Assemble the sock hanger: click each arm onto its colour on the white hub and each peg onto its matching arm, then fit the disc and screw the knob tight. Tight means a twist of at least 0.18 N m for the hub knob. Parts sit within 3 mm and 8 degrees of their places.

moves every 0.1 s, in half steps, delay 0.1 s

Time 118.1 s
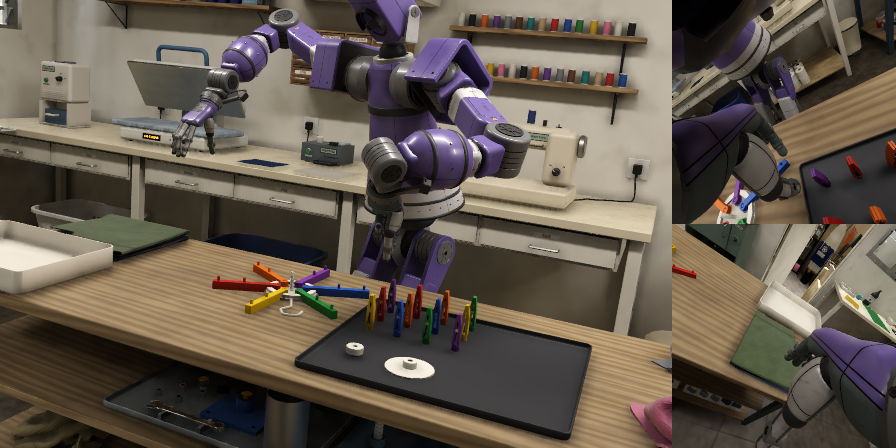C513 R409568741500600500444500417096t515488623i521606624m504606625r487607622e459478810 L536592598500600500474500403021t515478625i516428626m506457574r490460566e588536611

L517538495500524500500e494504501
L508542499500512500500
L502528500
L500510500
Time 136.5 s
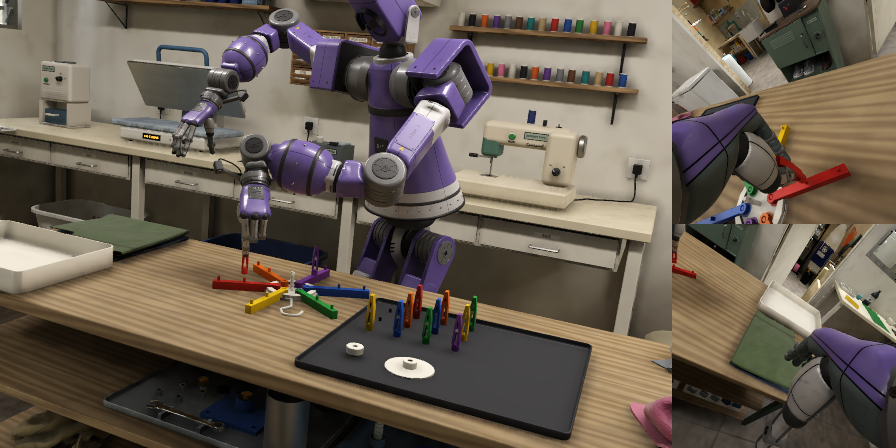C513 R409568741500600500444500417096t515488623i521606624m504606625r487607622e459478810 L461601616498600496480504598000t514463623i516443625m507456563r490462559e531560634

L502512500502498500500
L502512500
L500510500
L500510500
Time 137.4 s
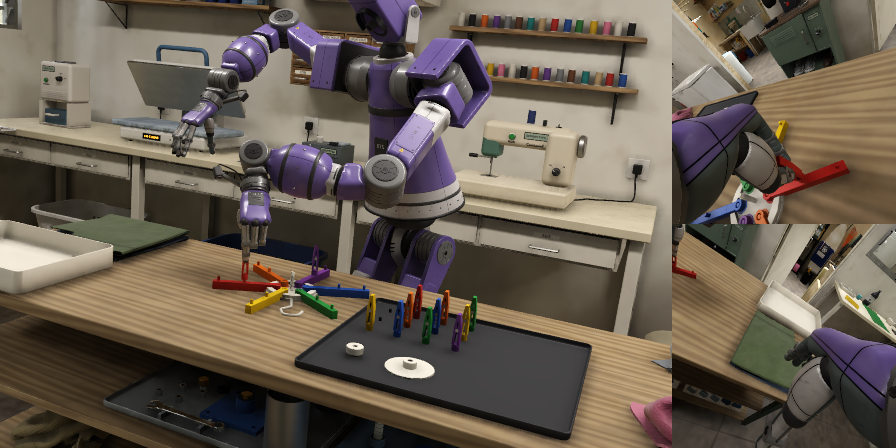C513 R409568741500600500444500417096t515488623i521606624m504606625r487607622e459478810 L461604616498600496478503598000t514463623i516443625m507456563r490462559e531561635

L500516500
L500518500
L502520500
hold
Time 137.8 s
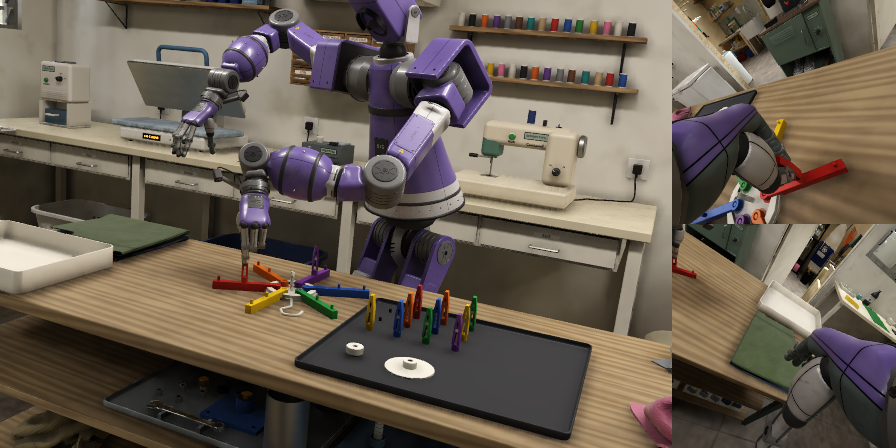C513 R409568741500600500444500417096t515488623i521606624m504606625r487607622e459478810 L461606616498600496478503598000t514463623i516443625m507456563r490462559e531562636

L502516500
hold
L502514500
L502508500
L502502500
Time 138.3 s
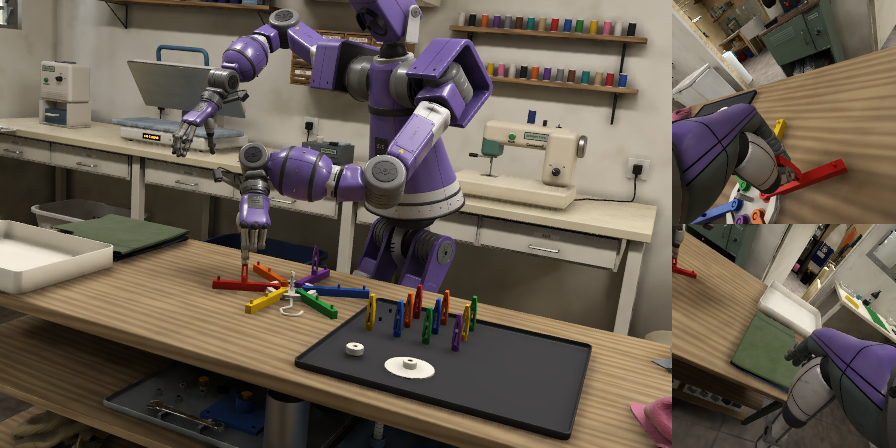C513 R410568741500600500444500417096t515488623i521606624m504606625r487607622e459478810 L461606616498600496478503598000t514463623i516443625m507456563r490462559e531562636

L502496500
L500492500
L500490500
hold
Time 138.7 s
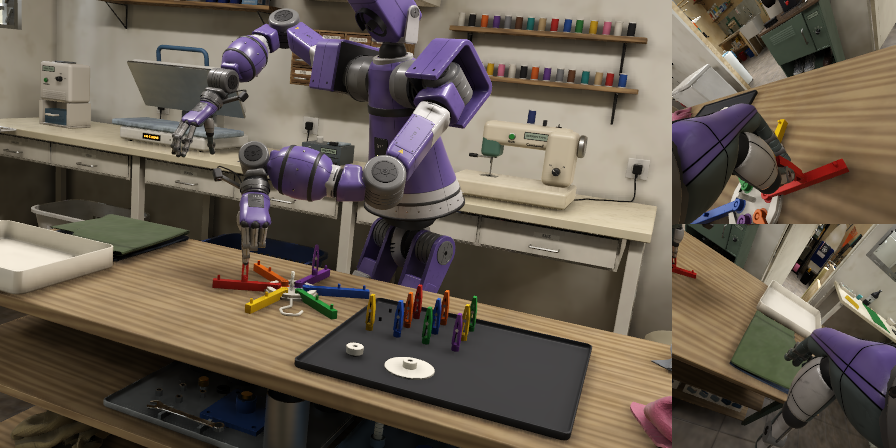C513 R409568741500600500444500417096t515488623i521606624m504606625r487607622e459478810 L461605616499600497478503598000t514463623i516443625m507456563r490462559e531562636

hold
hold
L500506500t504478490i504523489
L500510500t501492497i501508497
L500508500t500501500i499500500
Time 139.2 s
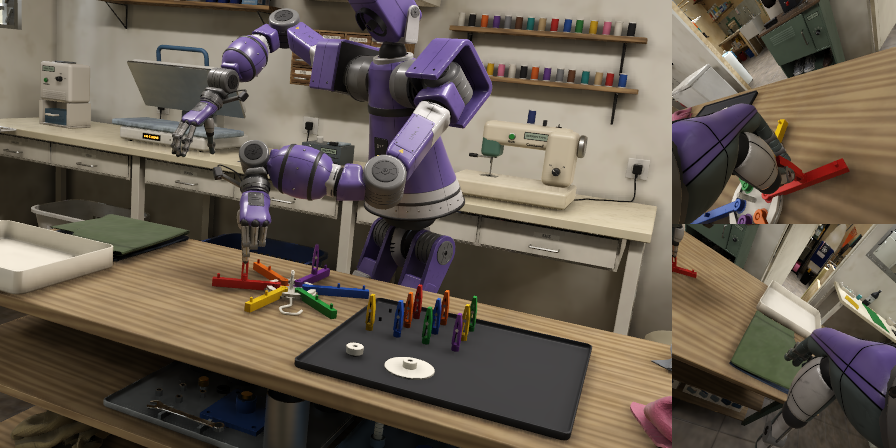C513 R409568741500600500444500417096t515488623i521606624m504606625r487607622e459478810 L461605616498600496478503598000t514464623i517443625m507456563r490462559e531562636

L500502500t500501500i499499500
L500500500t500501500i500498500
L500494500t501501500i500498500e499494494
L502476500t501505500i499494500m500500502r500500501e498488489
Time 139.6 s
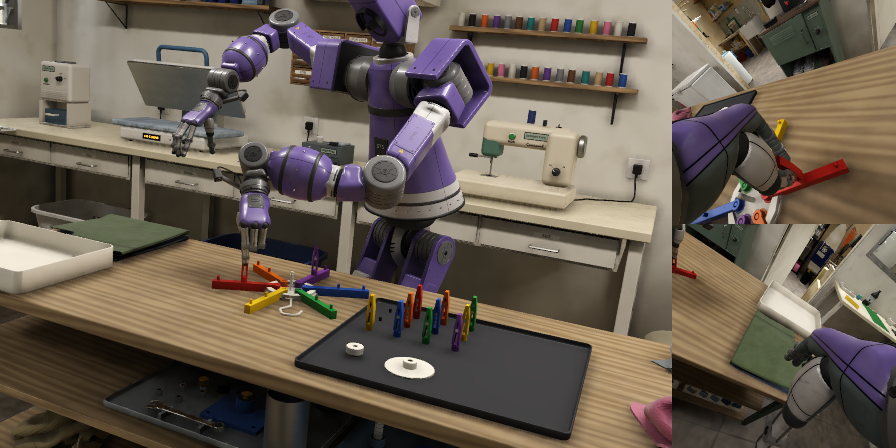C513 R409568741500600500444500417096t515488623i521606624m504606625r487607622e459478810 L461606616498600496478503598003t513466624i516441625m507456563r490462559e531562636

L502456498t501511501i499489500r500499504
L505446497t501511501i499489500m499500507r500499504
L514448490500504500500m499500505r500498504e508472465
L535462474500510500500m500500506r500498503e537474448
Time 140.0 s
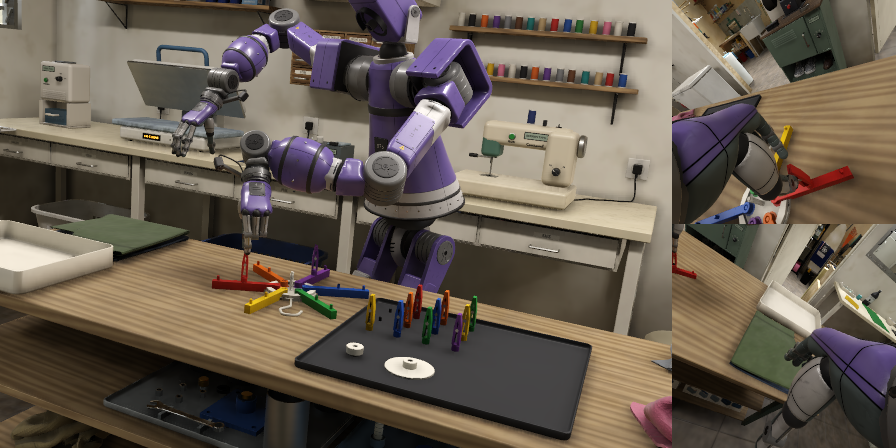C513 R409568741500600500444500417096t515488623i521606624m504606625r487607622e459478810 L461598616498600496478503598017t514475624i515431625m507457567r490462562e531559633

L558480457502516498500m500500502r500499503e568486447
L579492445502520498500m500500502e596492448
L588496438502522498500m500500502e612486450
L595502433502524498500e624478454
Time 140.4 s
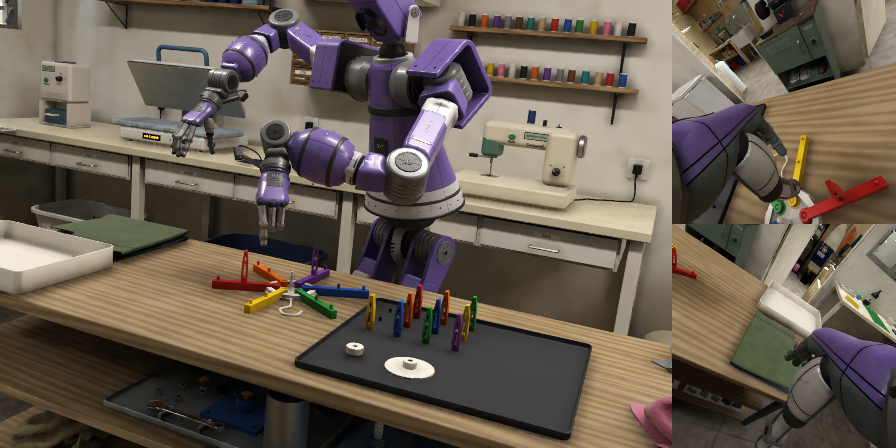C513 R409568741500600500444500417096t515488623i521606624m504606625r487607622e459478810 L472592608498600497489503599021t515479625i515428625m506457571r490460566e544555622

L593502433502526498500m500500502
L593500433502526498500
L593500433500524498500
L592500435500524500500
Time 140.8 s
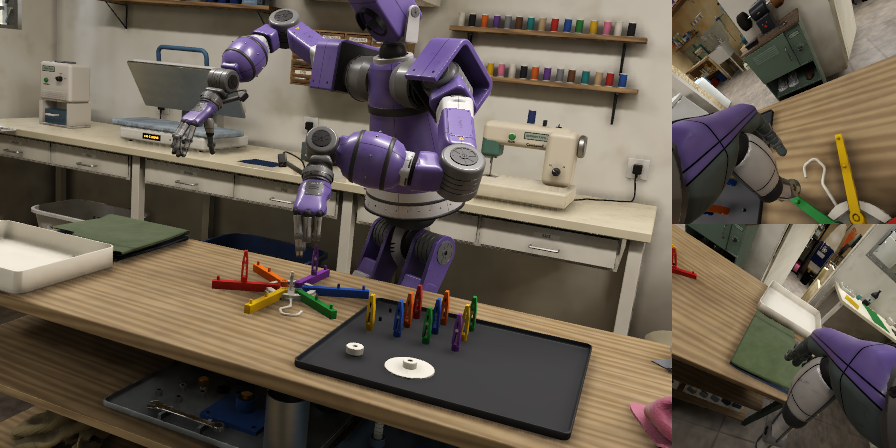C513 R409568741500600500444500417096t515488623i521606624m504606625r487607622e459478810 L493592593499600499508501600021t515479625i515428625m506457574r490460566e571549614

L595500433502524500500
L592500435502524498500e598416499
L588500436500524498500
L574510448500520500500
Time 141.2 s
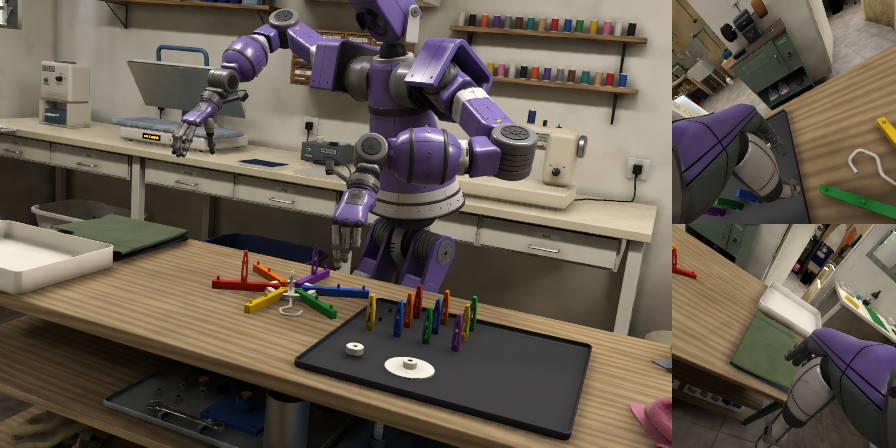C513 R410568741500600500444500417096t515488623i521606624m504606625r487607622e459478810 L513592579500600499526501596021t515479625i515428625m506457574r490460566e595534613

L558524459502516500500
L535534474
L514540488500504500500
L502528498
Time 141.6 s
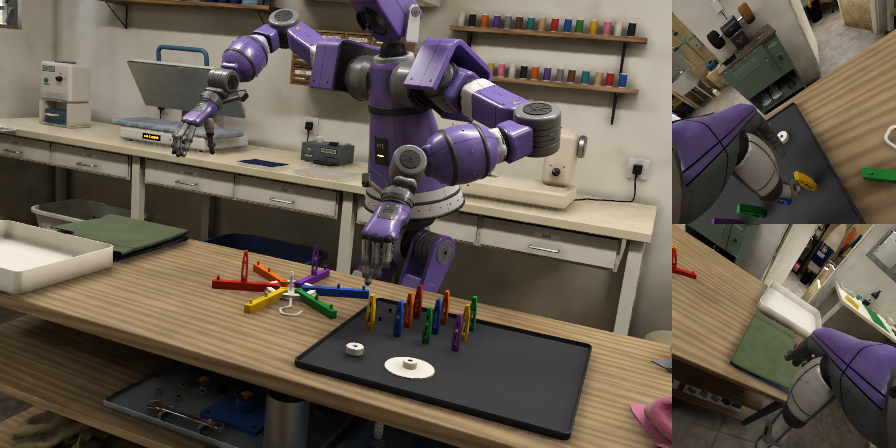C513 R409568741500600500444500417096t515488623i521606624m504606625r487607622e459478810 L526596570500600500537500593021t515479625i515428625m506457574r490460566e604524614

L502510500
hold
L500500500
L500502500t500497500i500503500
L500516498t500494500i500505500
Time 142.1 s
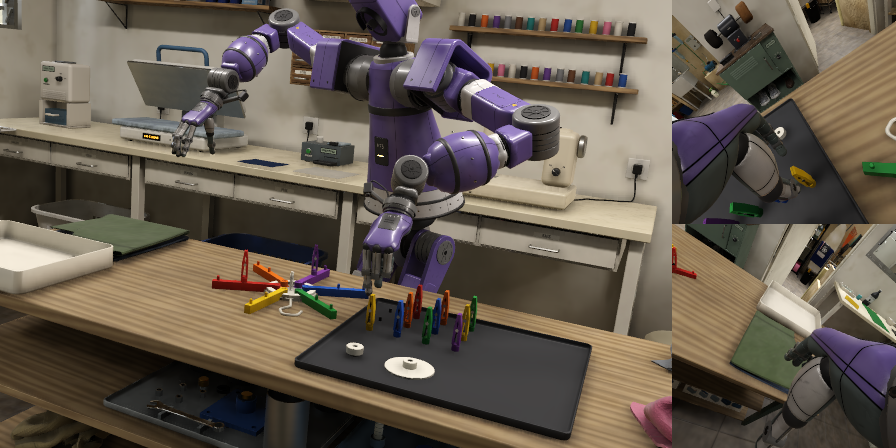C513 R409568741500600500444500417096t515488623i521606624m504606625r487607622e459478810 L527600570500600500538500592021t515479625i515428625m506457574r490460566e604526614

L500530498i500505500
L500536500t500495500i500506500
L500532500t500495500i500506500
L500524500t500495500i500506500
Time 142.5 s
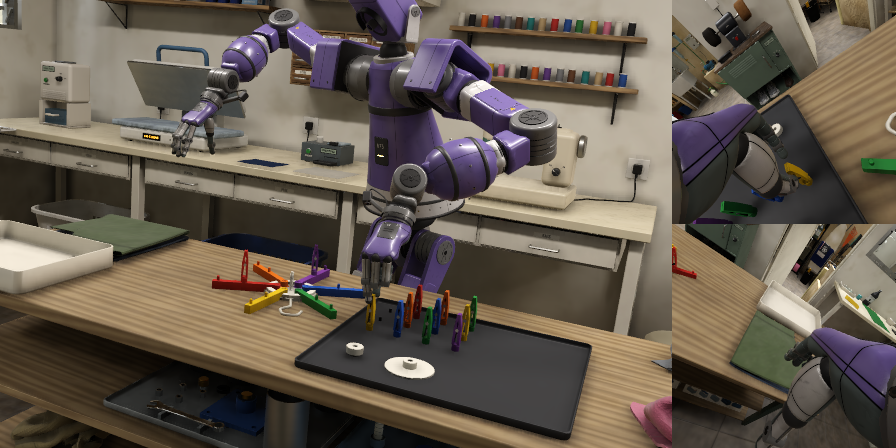C513 R409568741500600500444500417096t515488623i521606624m504606625r487607622e459478810 L527605570500600500538500592013t515473625i515433626m506457574r490460566e603529615

L500516500t500496500i501506500
Lt500495500i501506500
Lt500495500i501506500
Lt500495500i501506500
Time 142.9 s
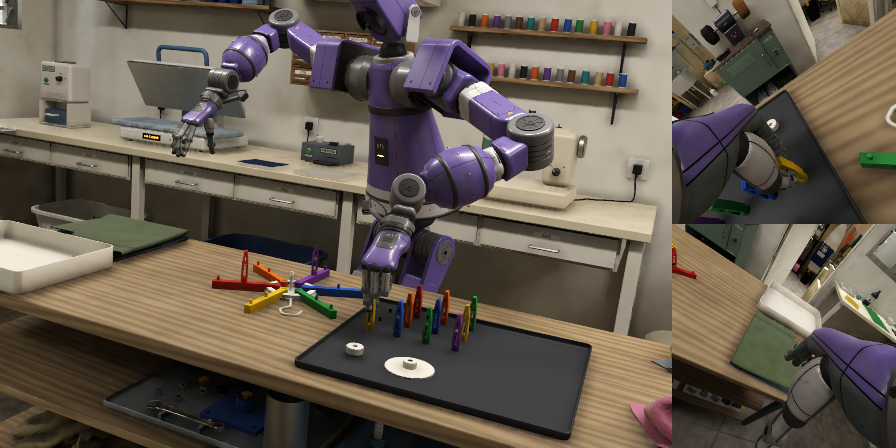C513 R409568741500600500444500417096t515488623i521606624m504606625r487607622e459478810 L527609570500600500538500592003t515467625i516441626m506457574r490460566e602531615

Lt501494498i501507498
Lt502482493i503518492m500500498r500499498
Lt503471486i505528485m500500497r500500497
Lt504468485i506530484m500500497r500500497
